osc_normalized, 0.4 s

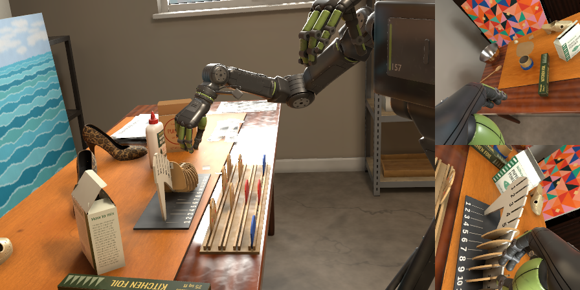R 523 -420 162, 9 -18 -98, 88 47 -1, 12, tips 15 33 124, 23 61 126, 6 60 125, -10 40 66, -22 39 59. L 443 183 484, 0 0 -100, -100 0 0, 96, tips 15 12 123, 21 -106 124, 4 -106 125, -13 -107 122, -28 -104 102. Base. Camera 967 943 625, -34 -89 -31, -92 38 -8

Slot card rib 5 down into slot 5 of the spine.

[-0.344, -0.153, -0.089, -0.016, 0.014, -0.654, 0.73, 0.000, 0.000, 0.000, 0.000, 0.000, 0.000, 0.000, 0.000, 0.000, 0.000, 0.000, 0.000, 0.000, 0.000, 0.000, 0.000, 0.000, 0.000, 0.000, 0.000, 0.000, -1.00, 0.000, 0.000, 0.000, 0.000, 0.000, 0.000, 0.000, 0.000, 0.000, 0.000, 0.000, 0.000, 0.000, 0.000, 0.000, 0.000, 0.000, 0.000]
